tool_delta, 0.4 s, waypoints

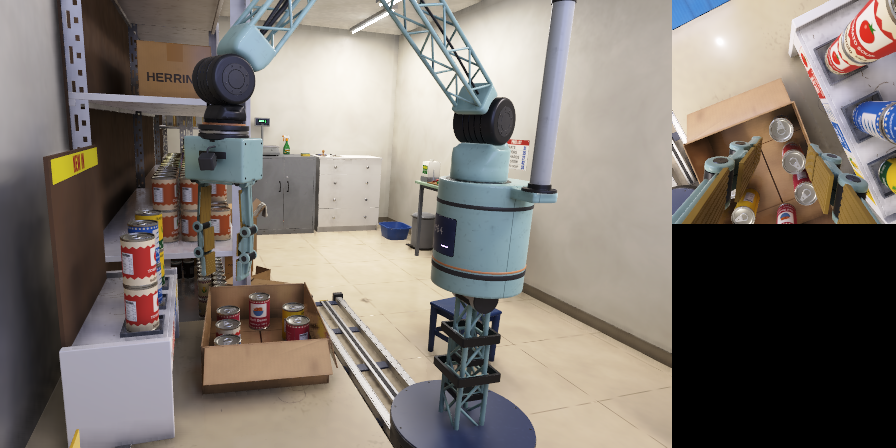R -203 265 833, -1 100 0, -96 -1 29, 61. Base. Camera 1244, 1 21 98, 100 -4 0

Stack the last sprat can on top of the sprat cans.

R497490644500500532500 B500500500
